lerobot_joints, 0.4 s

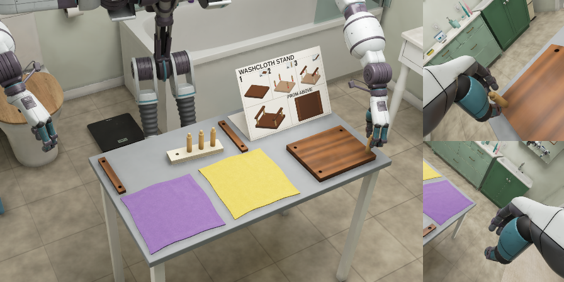R joints 78 94 -64 107 99 -52 -12, 578 -554 1119, 0 1 -100, 92 39 0, 40, tips 21 28 153, 34 88 155, 9 89 154. L joints 105 80 -118 85 98 -25 -7, 653 646 896, 0 0 -100, -99 14 0, 33, tips 21 -32 153, 34 -88 154, 9 -84 154. Torso joints 530. Base. Camera 1981 -495 2221, -72 26 -64, 32 95 2
{"right_j1.pos": 77.9, "right_j2.pos": 93.6, "right_j3.pos": -64.3, "right_j4.pos": 107.1, "right_j5.pos": 98.6, "right_j6.pos": -51.7, "right_j7.pos": -11.8, "right_grip.pos": 33, "right_thumb_x.pos": 21.4, "right_thumb_y.pos": 28.0, "right_thumb_z.pos": 153.2, "right_index_x.pos": 33.6, "right_index_y.pos": 87.8, "right_index_z.pos": 154.7, "right_middle_x.pos": 8.9, "right_middle_y.pos": 88.7, "right_middle_z.pos": 154.1, "left_j1.pos": 104.6, "left_j2.pos": 80.0, "left_j3.pos": -117.7, "left_j4.pos": 85.0, "left_j5.pos": 97.6, "left_j6.pos": -24.9, "left_j7.pos": -7.2, "left_grip.pos": 28, "left_thumb_x.pos": 21.1, "left_thumb_y.pos": -32.5, "left_thumb_z.pos": 153.1, "left_index_x.pos": 34.0, "left_index_y.pos": -87.6, "left_index_z.pos": 154.5, "left_middle_x.pos": 9.3, "left_middle_y.pos": -83.7, "left_middle_z.pos": 154.2, "t1.pos": 530.3, "forward.pos": 0.0, "left.pos": 0.0, "turn_left.pos": 0.0}

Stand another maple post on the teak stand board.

{"right_j1.pos": 77.9, "right_j2.pos": 93.7, "right_j3.pos": -64.3, "right_j4.pos": 107.1, "right_j5.pos": 98.6, "right_j6.pos": -51.7, "right_j7.pos": -11.8, "right_grip.pos": 33, "right_thumb_x.pos": 21.5, "right_thumb_y.pos": 27.8, "right_thumb_z.pos": 153.2, "right_index_x.pos": 33.8, "right_index_y.pos": 88.0, "right_index_z.pos": 153.9, "right_middle_x.pos": 9.7, "right_middle_y.pos": 88.6, "right_middle_z.pos": 154.5, "left_j1.pos": 105.1, "left_j2.pos": 80.4, "left_j3.pos": -117.3, "left_j4.pos": 85.5, "left_j5.pos": 97.1, "left_j6.pos": -25.7, "left_j7.pos": -6.8, "left_grip.pos": 31, "left_thumb_x.pos": 21.1, "left_thumb_y.pos": -29.7, "left_thumb_z.pos": 153.1, "left_index_x.pos": 34.0, "left_index_y.pos": -86.6, "left_index_z.pos": 154.5, "left_middle_x.pos": 9.3, "left_middle_y.pos": -86.6, "left_middle_z.pos": 154.1, "t1.pos": 530.4, "forward.pos": 0.1, "left.pos": 0.1, "turn_left.pos": 0.0}
